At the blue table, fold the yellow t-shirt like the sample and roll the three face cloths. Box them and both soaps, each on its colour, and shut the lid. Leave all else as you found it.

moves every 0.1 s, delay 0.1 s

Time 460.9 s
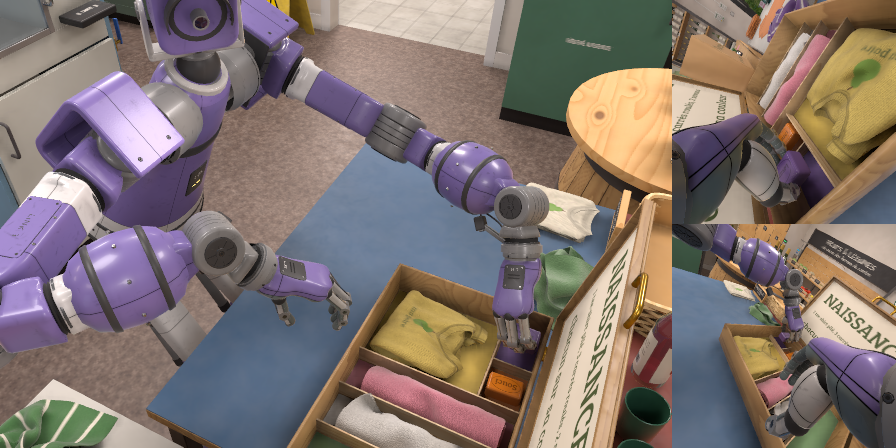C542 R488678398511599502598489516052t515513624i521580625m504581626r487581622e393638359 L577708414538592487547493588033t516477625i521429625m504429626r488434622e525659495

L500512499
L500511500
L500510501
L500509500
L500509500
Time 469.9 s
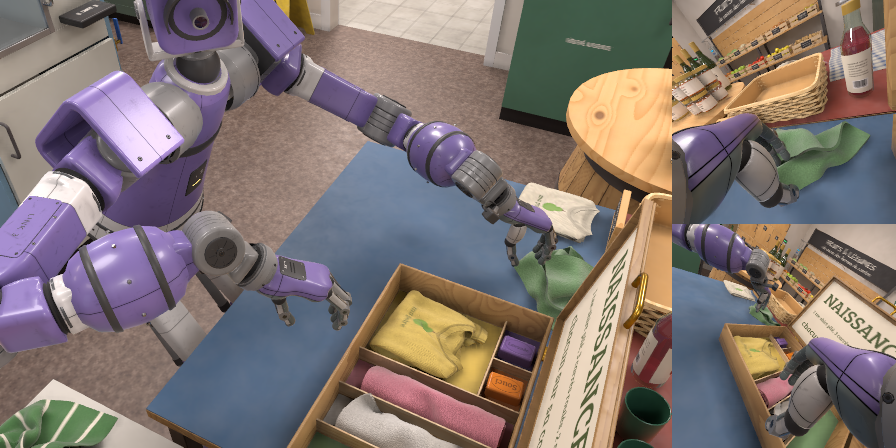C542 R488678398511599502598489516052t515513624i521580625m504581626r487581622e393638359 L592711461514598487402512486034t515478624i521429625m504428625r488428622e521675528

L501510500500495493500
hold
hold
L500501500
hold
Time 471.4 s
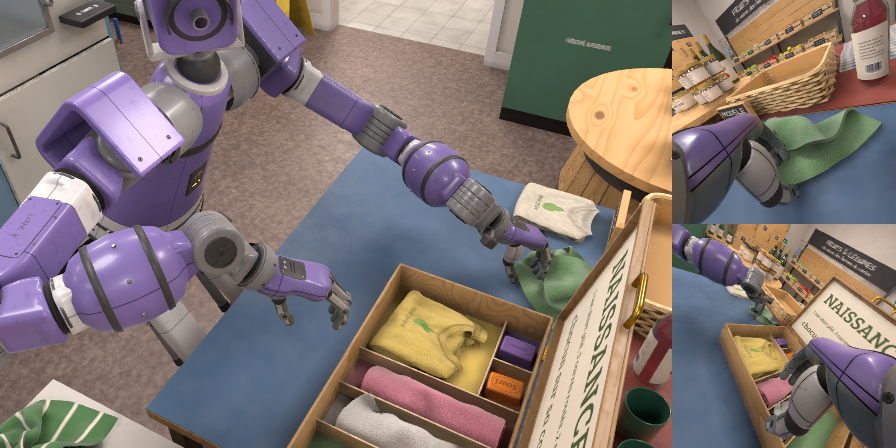C542 R488678398511599502598489516052t515513624i521580625m504581626r487581622e393638359 L594721461516598487403513480034t515478624i521429625m504429625r488428622e520677526

Lm500499501
hold
Lt500499500
Lt500498500i500502500m500501500r500502500
L500503500500500498500t501490498i500505499m500502499r500506500
L501503500501500496500t502479495i499511498m500506499r500506500
L501503501t503469489i499517495m500509498r500505500
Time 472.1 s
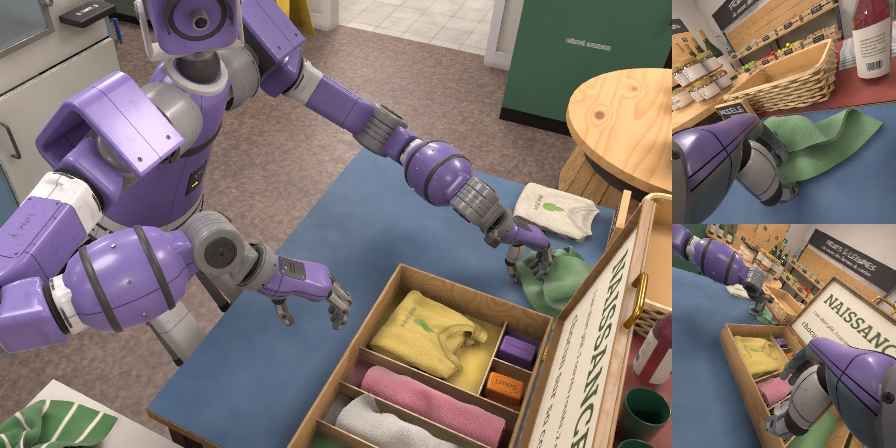C542 R488678398511599502598489516052t515513624i521580625m504581626r487581622e393638359 L594721461515598487403513480025t516472623i521433625m504431624r488431622e520677526

L501503501t503469485i499519493m500511496r500505500
Lt502482492i500513496m500509498r500506500
L501503501t501489496i500510497m500506499
L502503501t501491497i500509497r500505500
Lt500494498i500508498m501504499r500505500
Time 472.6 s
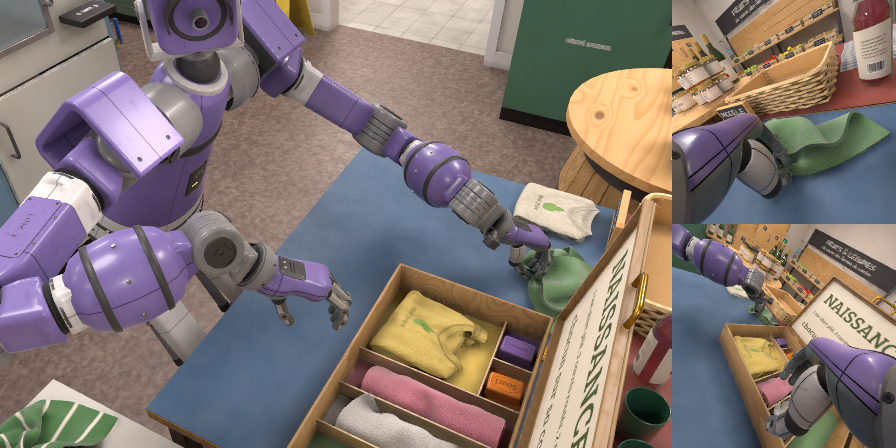C542 R488678398511599502598489516052t515513624i521580625m504581626r487581622e393638359 L595721461517598488403515480001t517456620i521440624m504439624r488438622e520677526

L501503501t500498500i500506499m501503500
L501503501499499501500t500497500i500507499r500503500
L502504501t500492498i499509497m500505499r500503500
L502504500500500501500t500489496i499511496m500506498r500503500
Lt501486494i499513495m500507497r500503500
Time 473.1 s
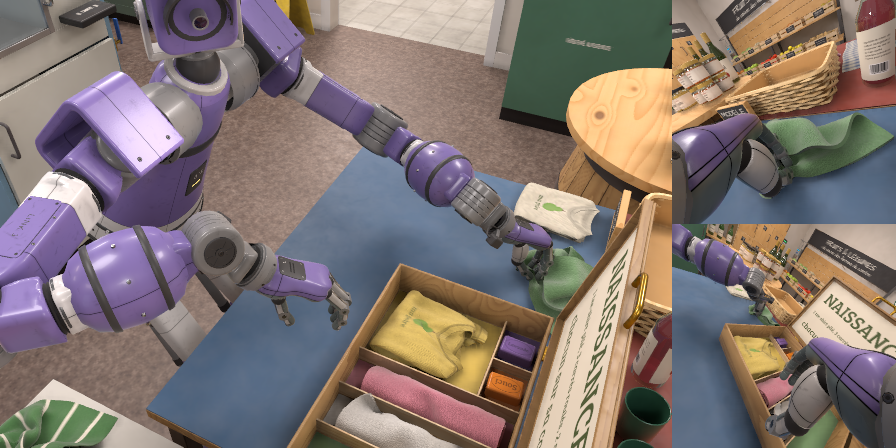C542 R488678398511599502598489516052t515513624i521580625m504581626r487581622e393638359 L596721462517598487403514480001t517457621i521441625m504440625r488442622e520677525

L501504501500500501500t501483492i500515494m500508497
L501504501t503475487i499520492m500510496
L501504501t503472484i499522490m501511495
L501504501500500501500t504470482i499524489m501512494r500501500
L501505501t505470482m501513495r500502500
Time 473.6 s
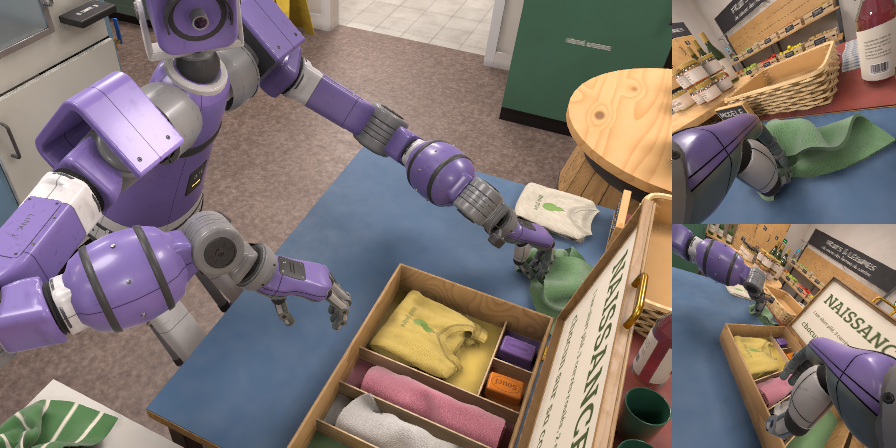C542 R488678398511599502598489516052t515513624i521580625m504581626r487581622e393638359 L597721462516598487403513480000t516456621i518441625m504441625r488445621e520677525

L501505501500500501500i501525489
L501504501t504469481
L501505501500500501500t503468481i498526488m500513494r500502500
Lm500514494
Lt503467480
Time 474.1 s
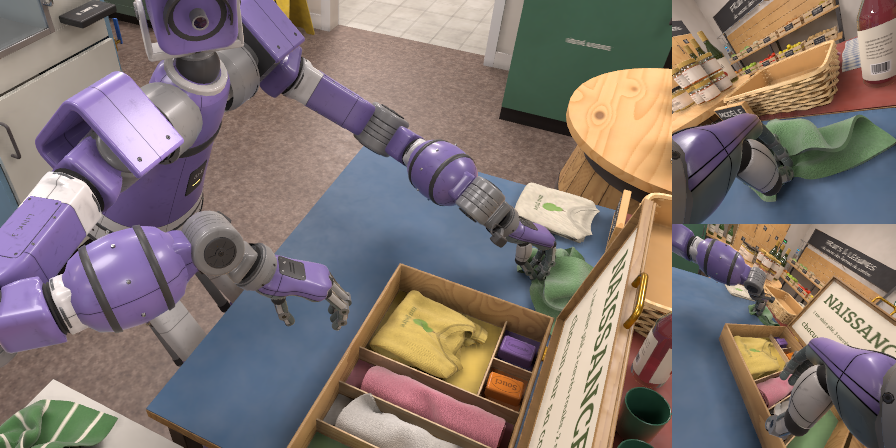C542 R488678398511599502598489516052t515513624i521580625m504581626r487581622e393638359 L597721462515598487403513480000t517456621i521442625m503443625r488448621e521676524

hold
L499505501i499527487r500501500
L499503501
L498501501500500501500t504466479
L496497501500501501500m503514493
L495493501500502501500r500501501
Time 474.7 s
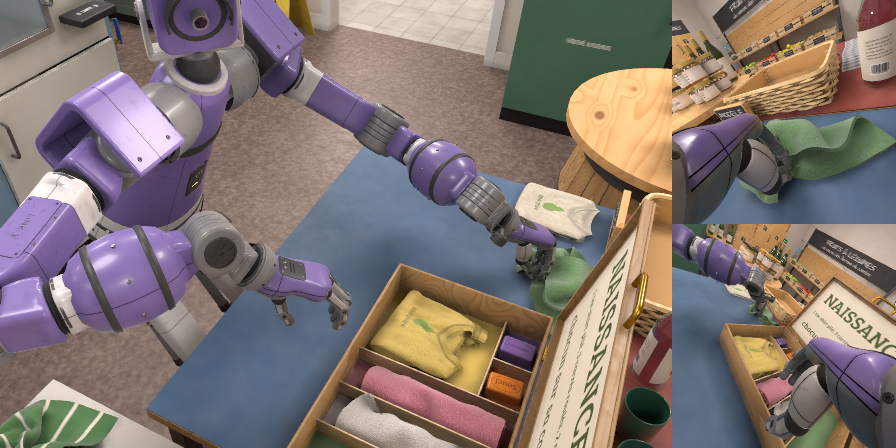C542 R488678398511599502598489516052t515513624i521580625m504581626r487581622e393638359 L597721462515598487403512480000t518456622i522442626m502444625r488449621e521676525

L494489501500502500500
L493486502500503500500r500501500
L491485504500503500500
L490483506500504501500
L487482506500504501500
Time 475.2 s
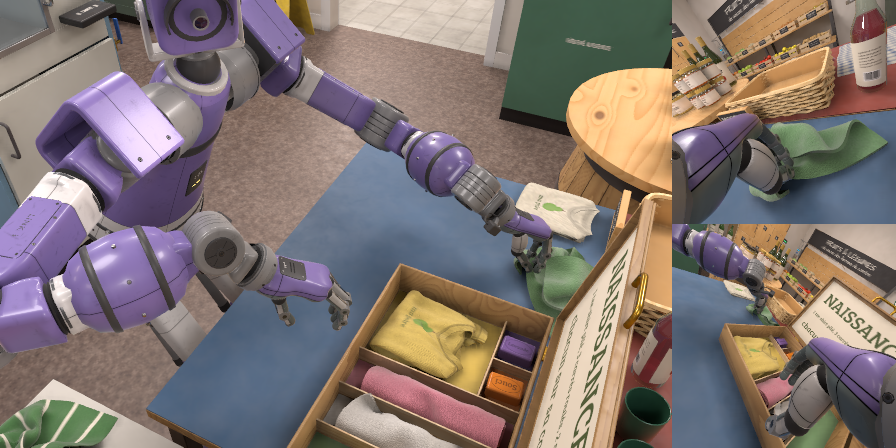C542 R488678398511599503598489516052t515513624i521580625m504581626r487581622e393638359 L593714463514598486402512485000t519456622i522442626m506444626r488450622e521675531

L486481508500504501500e502492518
L485482508500504501500
L484482509500505501500
L483486509500505501500
L484487510500505501500
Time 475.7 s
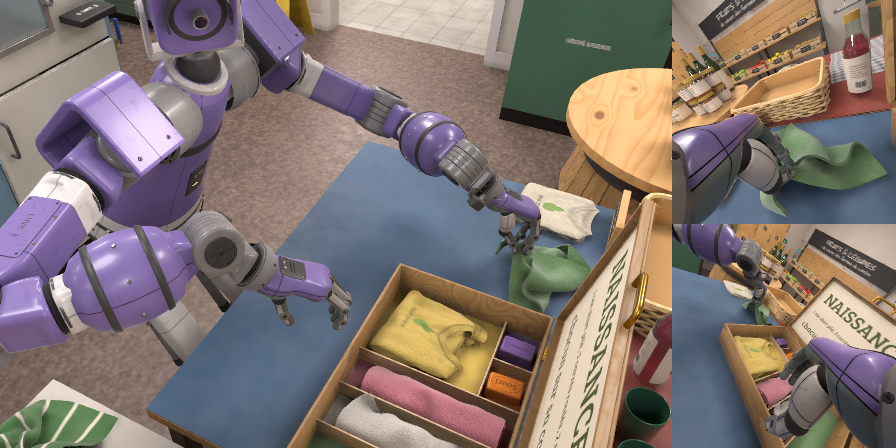C542 R488678398511599503598489516052t515513624i521580625m504581626r487581622e392638359 L586706466512598485401511492000t519456622i522442626m506444625r488450622e521673538

L483488512500505501500
L483488514500506501500
L483489515500506500500
L483491516500506500500
L485493515500505500500
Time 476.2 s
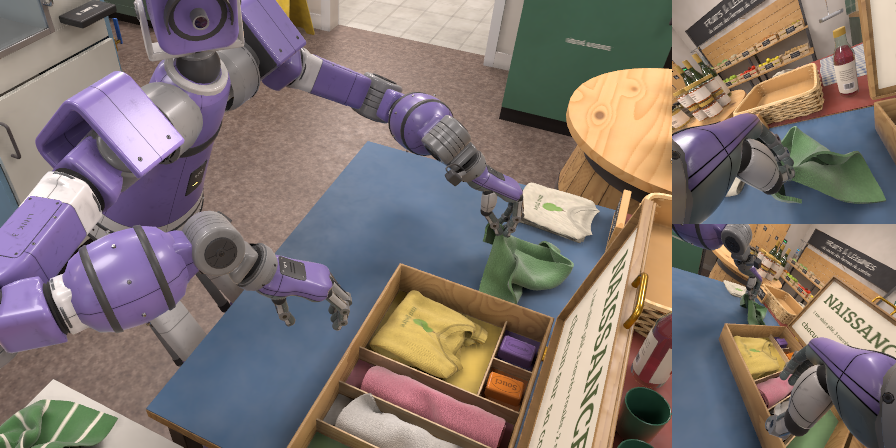C542 R488678398511599503598489516052t515513624i521580625m504581626r487581622e392638359 L577699472510598484401511502000t519456622i522441626m506444625r488450622e518670549

L488495512500503501500
L493497507501502501500
L497499502
hold
hold
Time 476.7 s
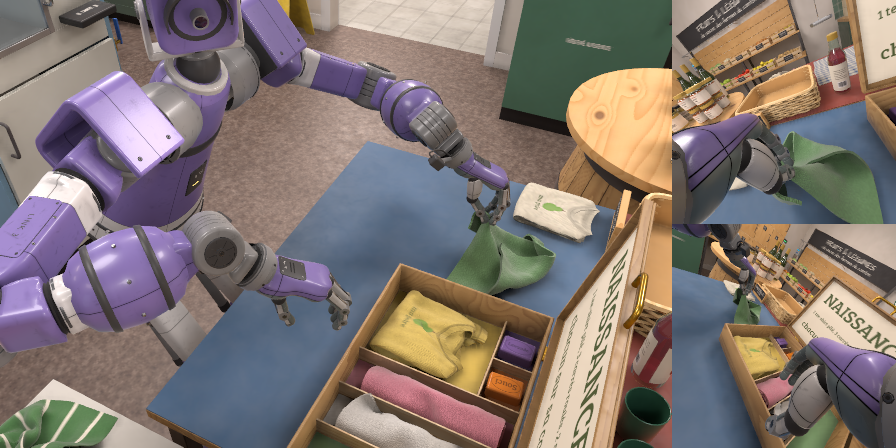C542 R488678398511599503598489516052t515513624i521580625m504581626r487581622e392638359 L572697477509598484401510507000t520456622i522441626m506444625r488450622e516668556

hold
hold
hold
L495501504499501500500
L488502509499502500500
L482503514500504500500e491491523
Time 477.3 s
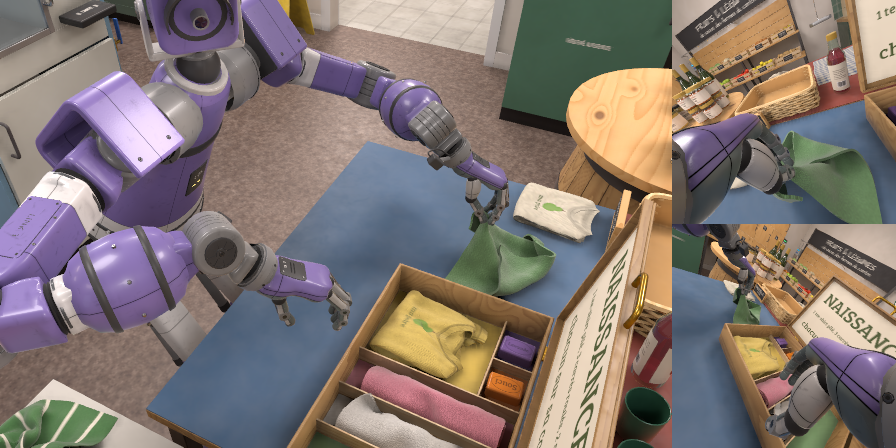C542 R488678398511599503598489516052t515513624i521580625m504581626r487581622e393638359 L570697479509598483401510508000t520456622i522441626m506444625r488450622e514667559

L478503517501505500500e489487526
L477504519500505500500e486485529
L478505521500505500500
L480507521500505501500
L481507521500505501500
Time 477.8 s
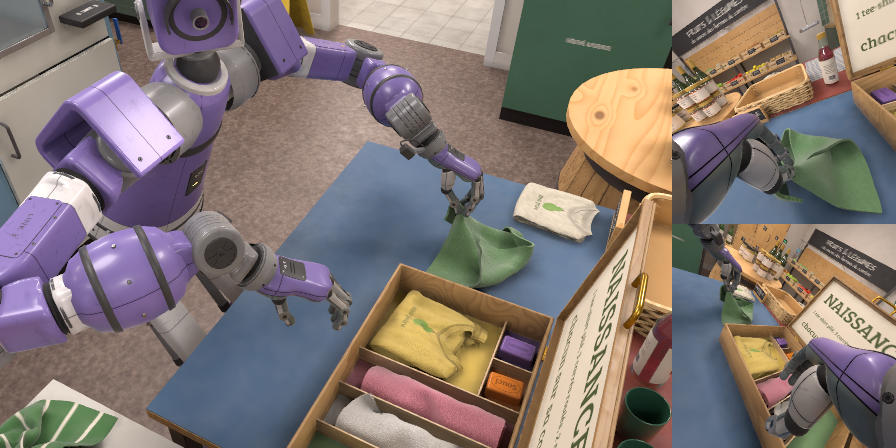C542 R488678398511599503598489516052t515513624i521580625m504581626r487581622e392638359 L558699489508598483402510517000t520456622i522441626m506444625r488450622e507659574

L483508521500505501500
L485509522500505500500
L488509522500505500500
L489510524500505500500
L490512525500505500500
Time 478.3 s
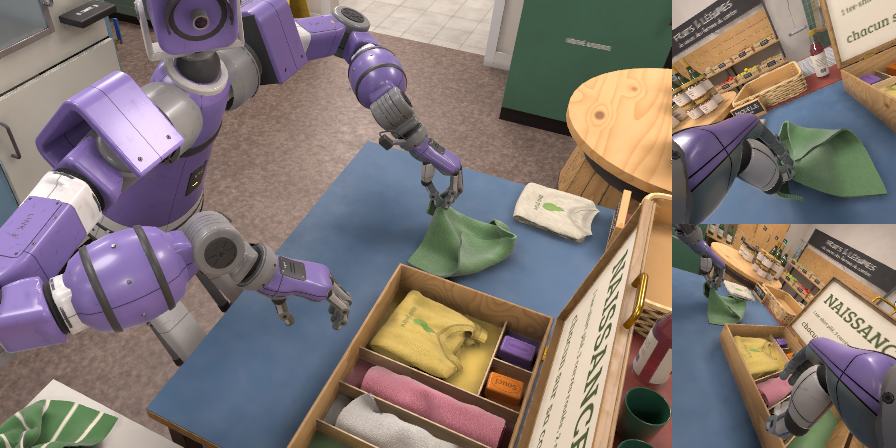C542 R488678398511599503598489516052t515513624i521580625m504581626r487581622e392638359 L551704500506598482404511526000t520456622i522441626m506444625r488450622e499644585

L491513525500505501500
L493513525500505501500
L494512525500504500500
L495512524500504500500
L495512523500504500500
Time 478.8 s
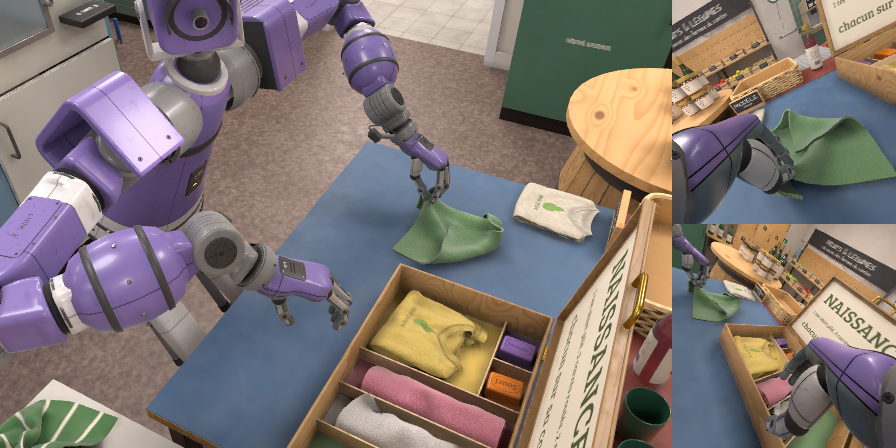C542 R488678398511599503598489516052t515513624i521580625m504581626r487581622e392638359 L547710511505598482406510533000t520455622i522441626m506444625r488450622e496630589

L495512523500503501500
L495511522500502500500
L496510521500502500500
L497511520500502500500
L498511520500502500500
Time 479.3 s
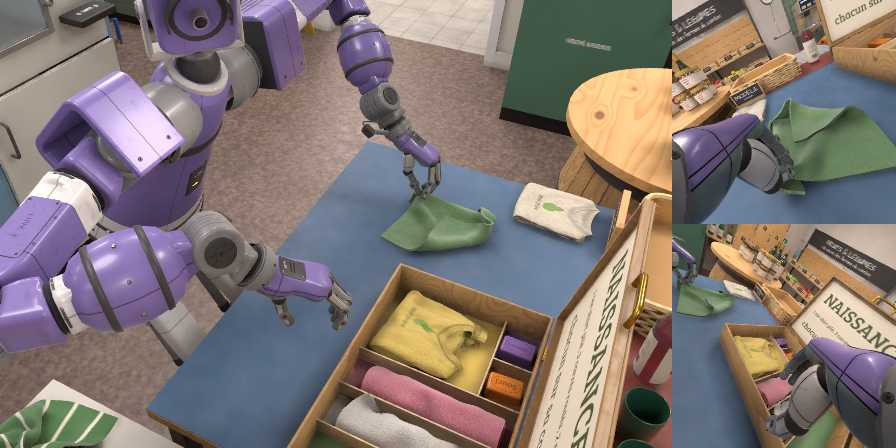C542 R488678398511599503598489516052t515513624i521580625m504581626r487581622e393638359 L544716523503598482408510538000t520455622i522441626m506444625r488450622e493621590

L498510519500503500500
L499508516
L499506511
L499504506
L500502502501501500500
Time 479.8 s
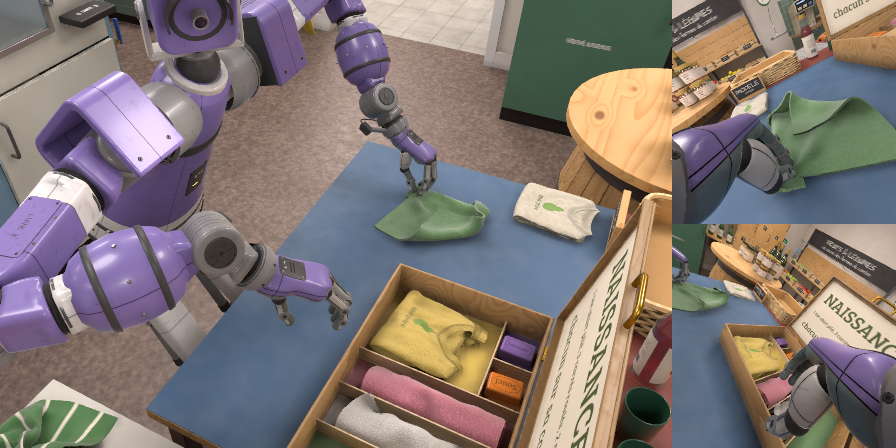C542 R488678398511599503598489516052t515513624i521580625m504581626r487581622e392638359 L543720530503598481409510540000t520455622i522441626m506444625r488450622e490621591

hold
L500500500500500500500
hold
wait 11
L500500499
L500500498 B500502500
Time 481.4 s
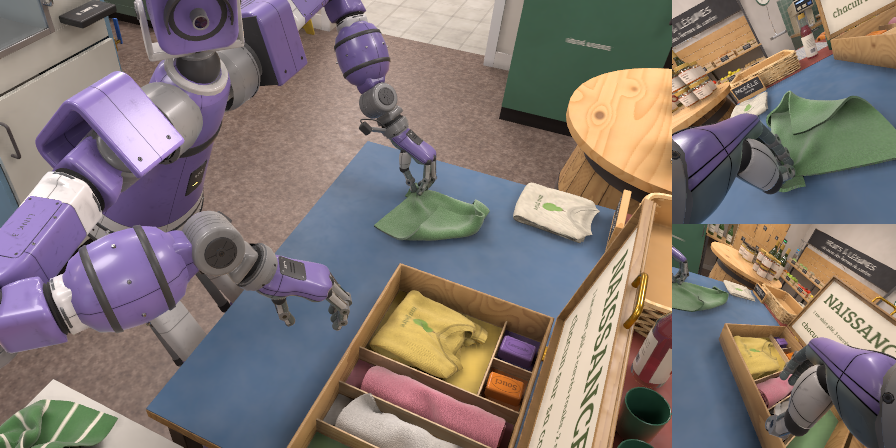C542 R488678398511599502598489516052t515513624i521580625m504581626r487581622e393638359 L543720530503598482409510540000t520455622i522441626m506445625r488450622e491621590

L499501497 B499503500
L499501496 B499504500
L499501496 B498504500
L499500495 B498505500
L499500494 B498506500
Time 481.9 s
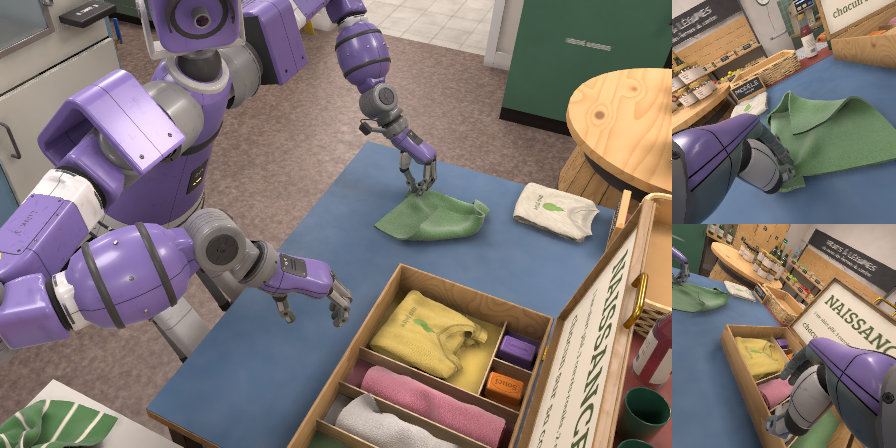C542 R489678400511599502598489516052t515513624i521580625m504581626r487581622e393638361 L543720530503598482409510540000t520455622i522441626m506445625r488450622e491621592

L499500493 B498507500
L499501492 B498508500
L498501491 B498509500
L498501491 B497509500
L499500490 B497510500
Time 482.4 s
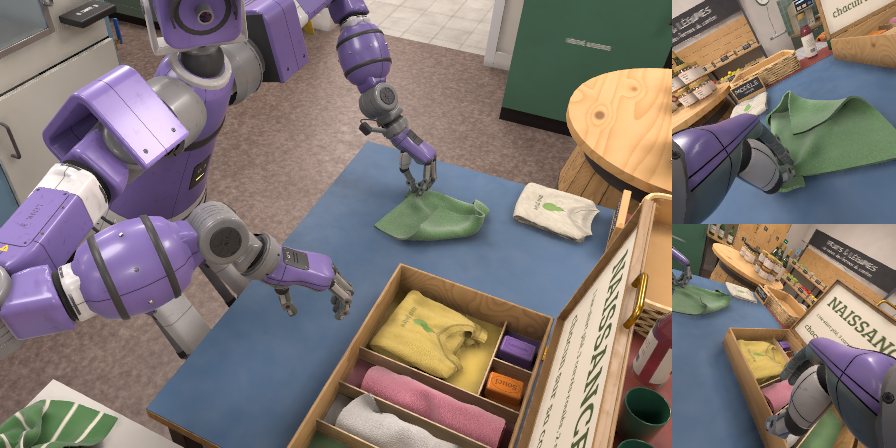C542 R489678404511599502598489516052t515513624i521580625m504581626r487581622e393638365 L543720530503598482409510540000t520455622i522441626m506445625r488450622e493623595

L498500489 B497510500
L498500488 B497511500
L498501488 B496512500
L498500487 B496513500
L498500487 B496513500
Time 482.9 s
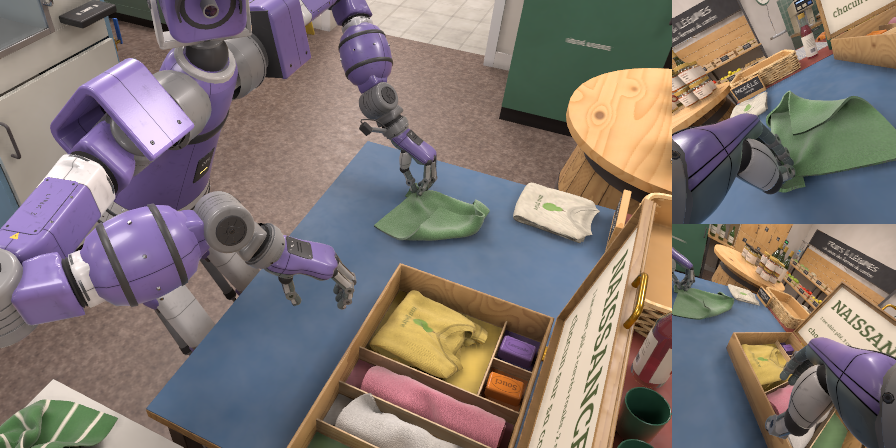C542 R490678409511599503598489516052t515513624i521580625m504581626r487581622e394638370 L543720530503598482409510541000t520455622i522441626m506445625r488450622e496626600

L498501487 B496513500
L498501485 B496514500
L497500485 B496515500
L497500485 B495515500
L497500484 B495516500
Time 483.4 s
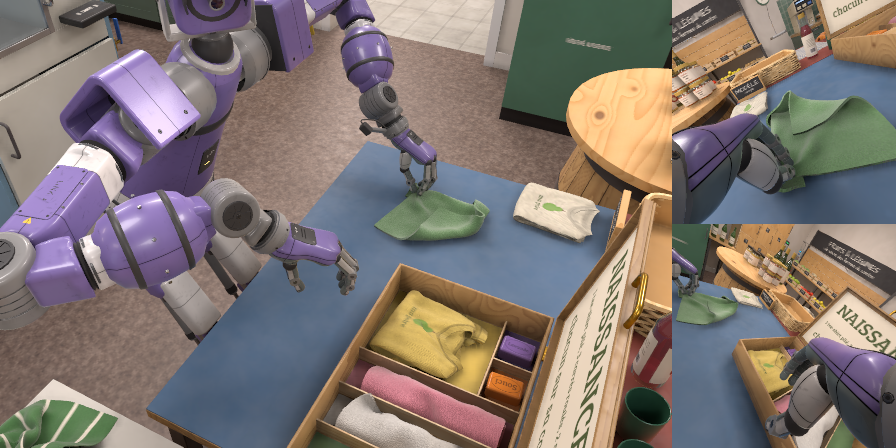C542 R491678417511599502598489516052t515513624i521580625m504581626r487581622e396638377 L544720530503598482409510540000t520455622i522441626m506445625r488450622e498633607

L497501484 B495516500
L497501484 B495516500
L498500483 B495516500
L497500483 B495517500
L497501483 B495517500
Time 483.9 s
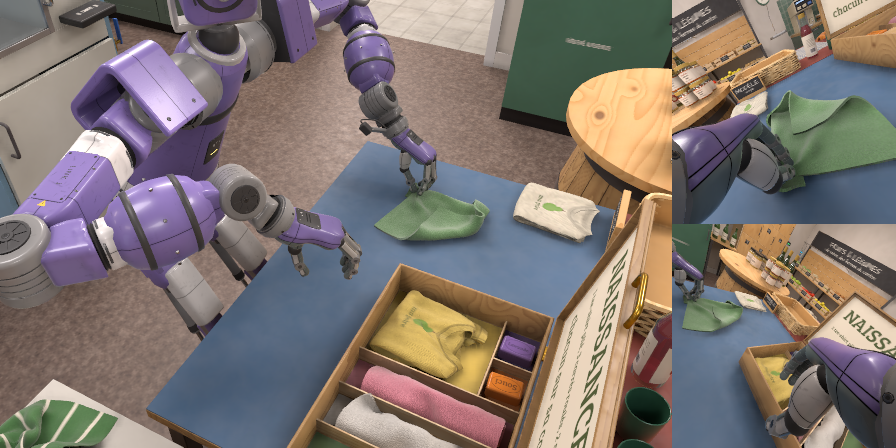C542 R493678426511599502598489516052t515513624i521580625m504581626r487581622e397638388 L544720530503598482409510540000t520455622i522441626m506445625r488450622e502643615

L497501483 B495517500
L497500483 B495517500
L497500481 B495518500
L497500482 B495518499
L497500482 B494518499
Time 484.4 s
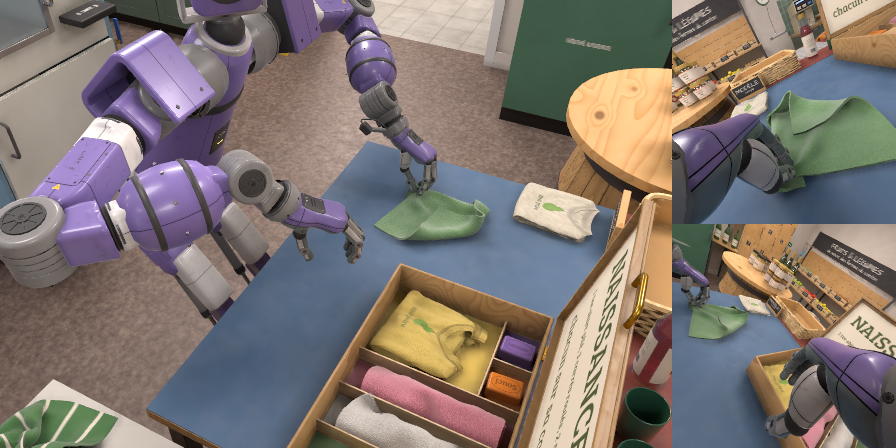C542 R494678435511599502598489516052t515513624i521580625m504581626r487581622e399638397 L544720530503598482409510540000t520455622i522441626m506445625r488450622e506653620

L497500483 B494517500
L496501482 B495517500
L496501482 B495517500
L498501483 B495517500
L497500483 B495517500
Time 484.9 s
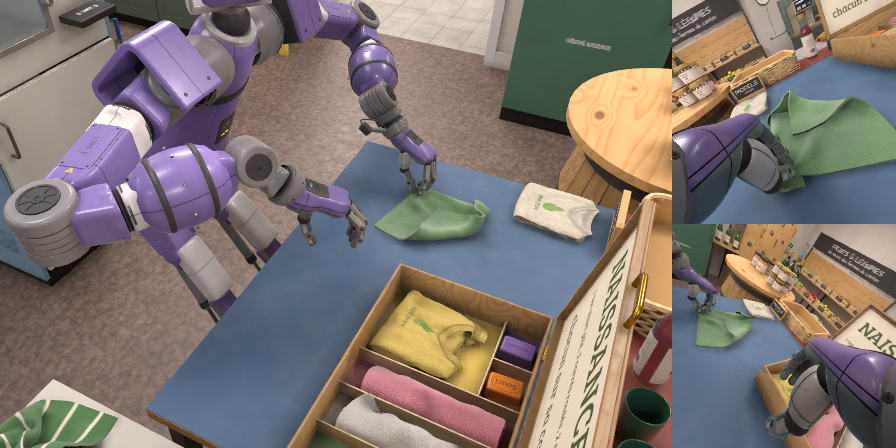C542 R496678444511599502598489516052t515513624i521580625m504581626r487581622e400638405 L544720530503598482409510541000t520455622i522441626m506445625r488450622e508661623

L496500482 B495518500
L497500483 B495517500
L498501483 B495517500
L497501483 B495516500
L497500484 B495516500
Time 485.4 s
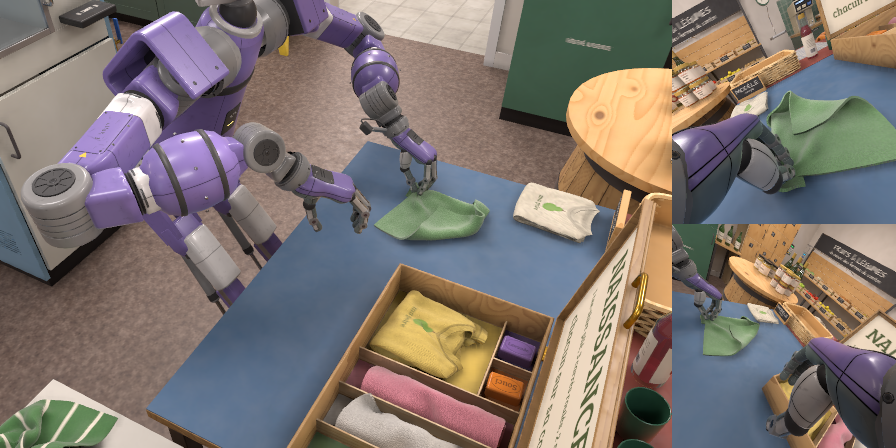C542 R497678453511599502598489516052t515513624i521580625m504581626r487581622e401638414 L544720530503598482409510541000t520455622i522441626m506445625r488450622e512670625

L497500485 B495515500
L497501485 B495515500
L498501486e505508486 B496514500
L498500486 B496514500
L498500486 B496513500
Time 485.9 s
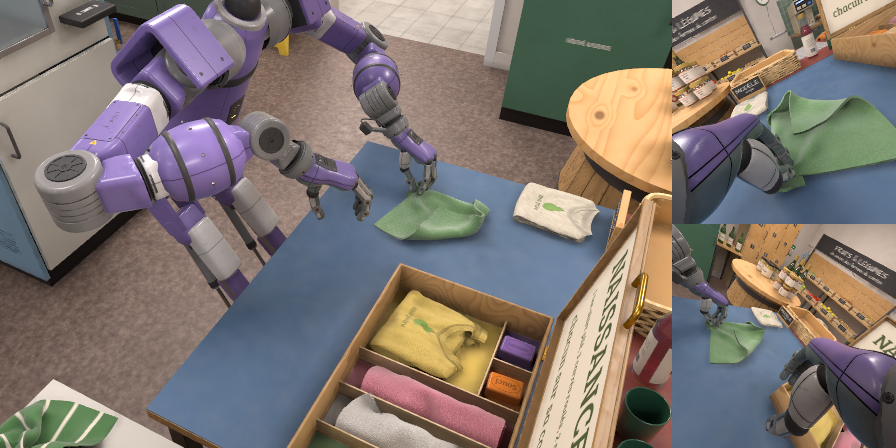C542 R498678461511599502598489516052t515513624i521580625m504581626r487581622e403638422 L544720531503598482409510541000t520455622i522441626m506445625r488450622e515676626

L498500488 B496512500
L497500488 B496512500
L497501488 B497512500
L498501489 B497511500
L499500490 B497510500
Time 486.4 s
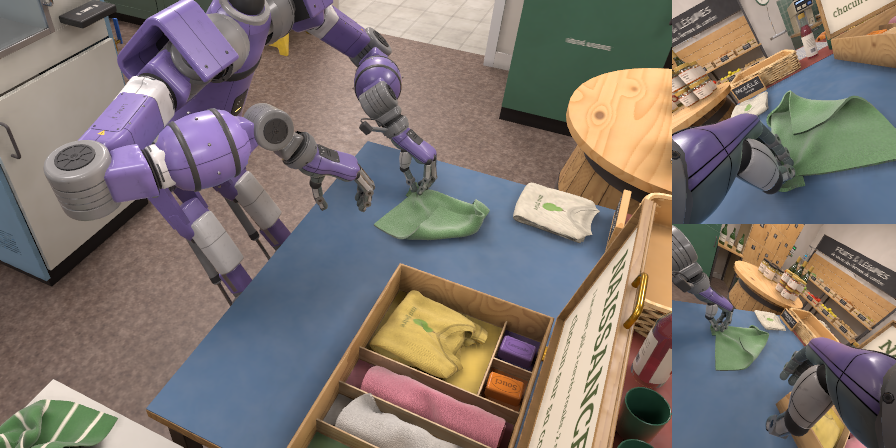C542 R500678467511599502598489516052t515513624i521580625m504581626r487581622e404638428 L544720531503598482409510541000t520455622i522441626m506445625r488450622e517680626

L499500490 B497509500
L498500491 B497509500
L499501492 B497508500
L499501493 B498507500
L499500494 B498506500
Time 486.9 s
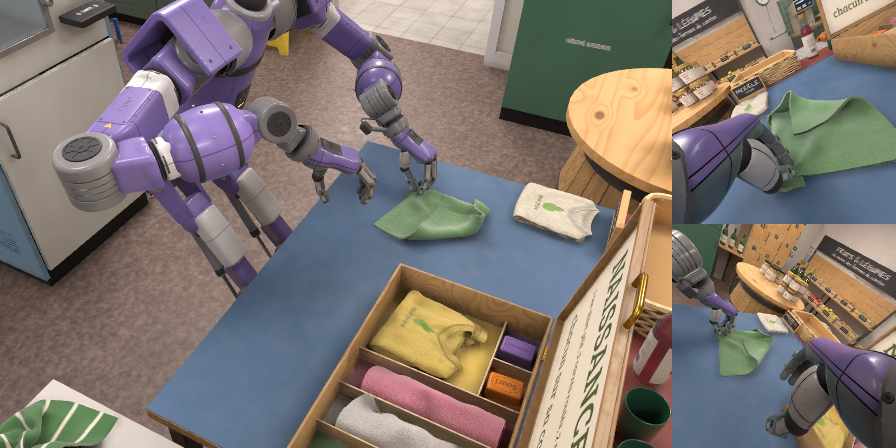C542 R500678473511599502598489516052t515513624i521580625m504581626r487581622e405638434 L544720531503598481409510541000t520455622i522441626m506445625r488450622e519683626

L498500494 B499506500
L499500495 B499505500
L499501496 B499504500
L500501497 B499503500
L499500498
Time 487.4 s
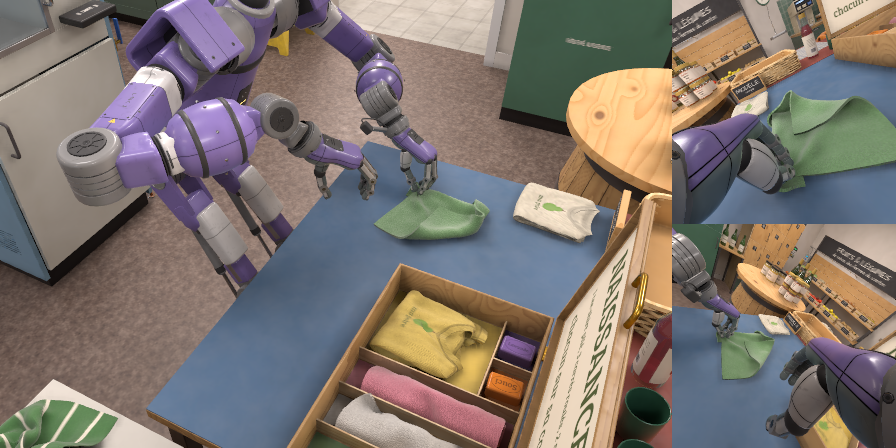C542 R501678475511599502598489516052t515513624i521580625m504581626r487581622e405638436 L544720531503598482409510541000t520455622i522441626m506445625r488450622e519684626

B499501500
L500500499
hold
hold
hold
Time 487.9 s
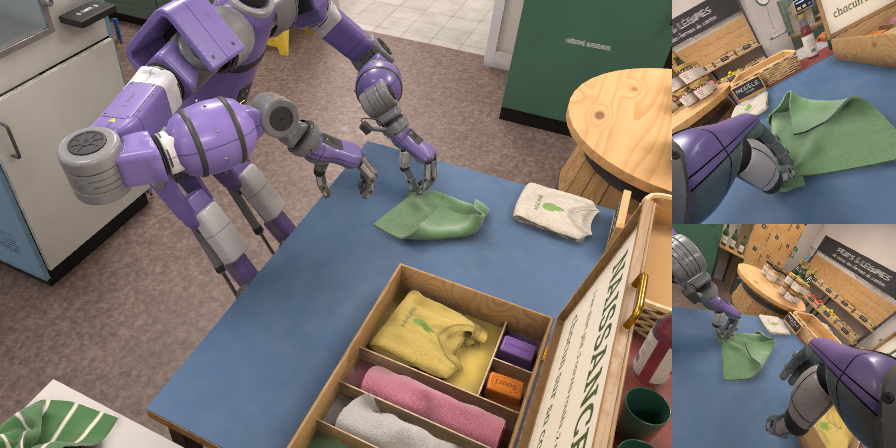C542 R501678476511599502598489516052t515513624i521580625m504581626r487581622e405638437 L544720531503598482409510541000t520455622i522441626m506445625r488450622e519685626

hold
R500498500 L500501500
R500494500e500498501 Le498496501
R500490500e500495501 L500502500e496492501
R500486500e499492502 Le494487501
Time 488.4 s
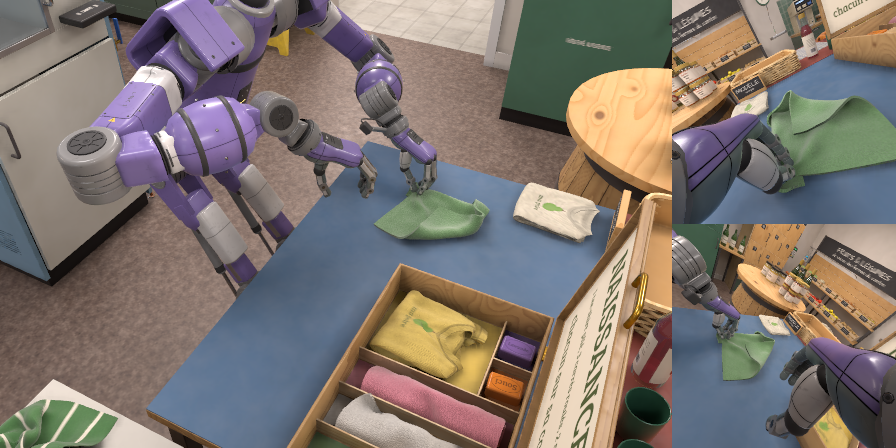C542 R501677476511599503598489516052t515513624i521580625m504581626r487581622e405637437 L544720531503598482409510541000t520455622i522441626m506445625r488450622e519684626

R500483500e500490502 Le493485501
R500481500499500499500e499488502 Le492483501
R500480500e499487503 Le491482501
R500479500e499487503 Le491480500
R500480500e500487503 Le492480499
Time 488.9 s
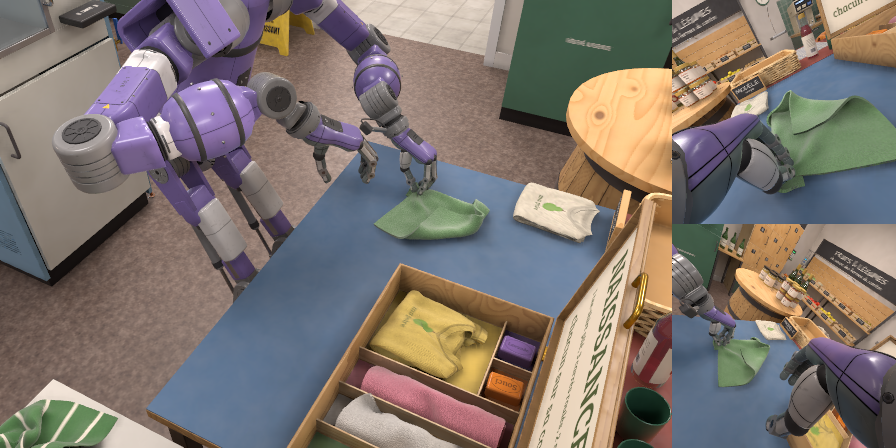C542 R501668476512599502598488516052t515513624i521580625m504581626r487581622e405632438 L544720531503598482409510541000t520455622i522441626m506445625r488450622e516676626

R501484500e500490503 L499501500e492483499
R500487500e500492503 Le493485499
R500490500e500495503 L500499500e495488499
R500495500501500501500e501500503 Le497492499
R500499500e501503502
